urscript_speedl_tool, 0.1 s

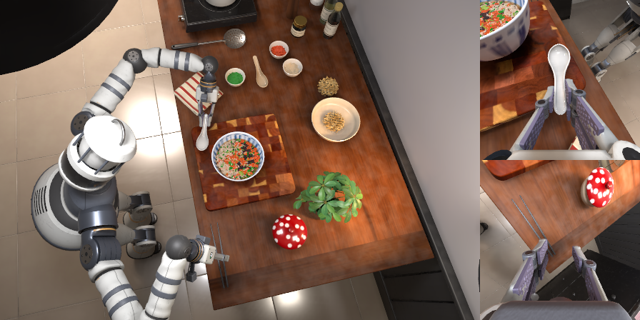R -45 1196 114, 42 91 0, 87 -40 -28, 44. L -110 1321 657, -9 77 -63, -99 0 14, 16. Camera 1382, 2 94 35, 100 -2 0

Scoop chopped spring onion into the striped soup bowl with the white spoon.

speedl(in_tool([0.000, 0.000, 0.000, 0.00, 0.00, 0.00]), a=5) # right
rq_move(161) # right
speedl(in_tool([0.019, 0.010, -0.115, 0.15, 0.00, -0.18]), a=5) # left
rq_move(255) # left
